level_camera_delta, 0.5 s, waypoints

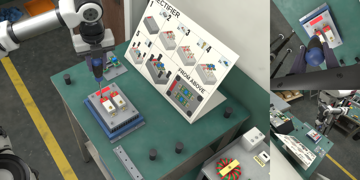R -118 668 595, -1 100 0, 95 1 30, 33. Base. Camera 906, 0 80 60, 100 0 0

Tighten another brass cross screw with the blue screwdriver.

R505501499498638499491 B500500500
